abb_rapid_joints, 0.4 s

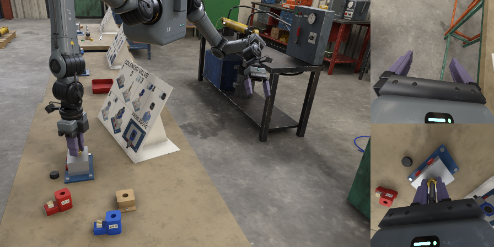R joints 19 123 -98 115 -12 7 73, 38 -625 76, 0 0 -100, -19 98 0, 23. L joints 24 34 -30 113 -66 -32 -102, 487 79 129, 39 -57 -73, -68 -71 20, 94. Torso joints 490. Base. Camera 688 -1261 619, -34 82 -45, 91 41 5
T_ROB_R: MoveAbsJ [18.7,123.2,-97.7,115.0,-12.4,7.1,73.2], vmax, fine, tool0;
T_ROB_R: g_MoveTo 23.2;
T_ROB_L: MoveAbsJ [24.0,34.5,-30.1,112.5,-66.3,-31.9,-101.9], vmax, fine, tool0;
T_ROB_L: g_MoveTo 94.0;
Set_torso [490.3];
Set_base [0.0,0.0,0.0];

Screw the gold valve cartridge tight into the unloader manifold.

T_ROB_R: MoveAbsJ [28.5,124.3,-101.3,115.0,-18.9,6.4,119.8], vmax, fine, tool0;
T_ROB_R: g_MoveTo 0.2;
T_ROB_L: MoveAbsJ [24.2,34.5,-30.0,112.7,-66.6,-31.9,-101.5], vmax, fine, tool0;
Set_torso [488.4];
Set_base [0.1,-0.1,0.0];
